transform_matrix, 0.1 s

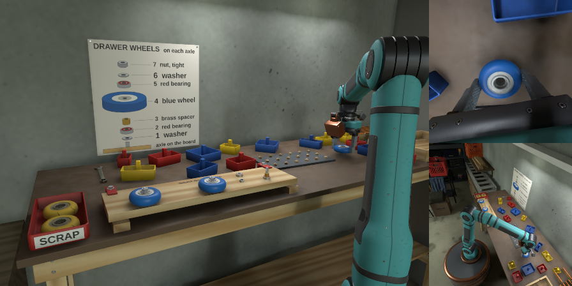R 459 -494 35, 0 0 -100, -100 4 0, 75. Base. Camera -185 670 345, 78 -58 -24, -59 -80 1
matrix: -0.041 -0.999 -0.003 0.459 -0.999 0.041 0.004 -0.494 -0.004 0.004 -1.000 0.035; gripper: 0.075
base: 0.000 0.000 0.000

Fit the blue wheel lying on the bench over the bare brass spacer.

matrix: -0.041 -0.999 -0.004 0.459 -0.999 0.041 0.004 -0.487 -0.004 0.004 -1.000 0.087; gripper: 0.065
